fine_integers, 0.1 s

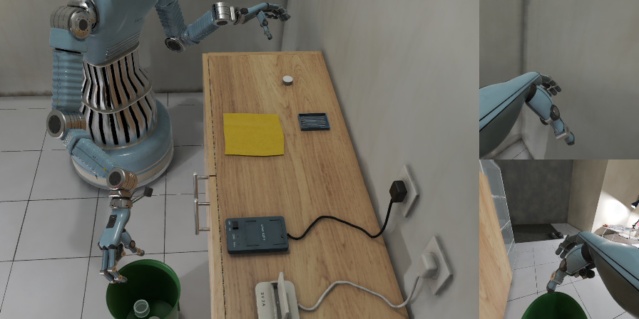R 725 -515 507, 58 10 -81, 26 -96 7, 81, tips 16 40 128, 25 138 127, 7 138 128, -9 64 70, -21 61 62. L 466 491 701, 74 20 -64, 14 -98 -13, 108, tips 16 -23 126, 25 -155 127, 7 -155 127, -11 -156 122, -28 -156 103. Camera 1347 -856 1729, -40 53 -75, 76 64 4
72498,-51542,50699,-29403,-4302,-9700,8116,1628,4024,12773,2545,13786,12746,704,13793,12756,-920,6352,7045,-2060,6091,6201,46576,49076,70119,-26868,-1095,-12334,10800,1609,-2283,12634,2491,-15525,12731,653,-15510,12730,-1137,-15586,12244,-2796,-15572,10312

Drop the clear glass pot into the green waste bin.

72627,-51601,52482,-29432,-4216,-9724,8106,1641,4040,12776,2550,13731,12737,718,13833,12761,-924,6347,7129,-1983,6091,6252,46590,49069,70089,-26879,-1095,-12328,10800,1608,-2283,12634,2492,-15526,12730,654,-15508,12731,-1137,-15585,12244,-2798,-15571,10313
